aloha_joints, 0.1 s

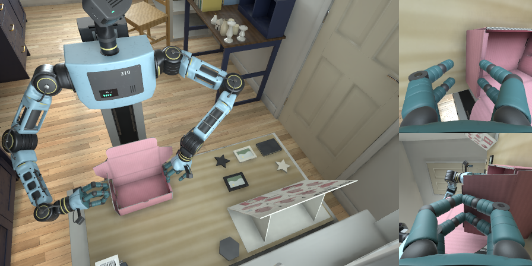R joints 15 42 -33 78 -34 79 -108, 424 -133 149, -2 99 13, 0 13 -99, 0, tips 19 -8 125, 19 1 122, -19 5 124, -19 -5 124. L joints 71 57 -93 113 -96 59 -35, 411 136 82, 1 -35 -94, 1 -94 35, 42, tips 19 31 131, 19 -27 131, -19 -28 131, -19 31 130. Torso joints 677. Base. Camera 934 -27 1051, -57 29 -77, 36 93 8
[1.239, 0.997, -1.631, 1.980, -1.678, 1.030, -0.607, 0.38, 0.019, 0.031, 0.131, 0.019, -0.027, 0.131, -0.019, -0.028, 0.131, -0.019, 0.031, 0.130, 0.257, 0.734, -0.568, 1.366, -0.587, 1.371, -1.893, 0.00, 0.019, -0.008, 0.125, 0.019, 0.001, 0.122, -0.019, 0.005, 0.124, -0.019, -0.005, 0.124, 0.677, 0.000, 0.000, 0.000]

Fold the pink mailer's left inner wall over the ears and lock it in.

[1.235, 0.979, -1.643, 1.967, -1.696, 1.038, -0.594, 0.36, 0.019, 0.028, 0.131, 0.019, -0.028, 0.131, -0.019, -0.026, 0.131, -0.019, 0.028, 0.130, 0.267, 0.699, -0.582, 1.297, -0.597, 1.401, -1.924, 0.11, 0.019, -0.019, 0.131, 0.019, 0.019, 0.131, -0.019, 0.019, 0.131, -0.019, -0.019, 0.132, 0.677, 0.000, 0.000, 0.000]
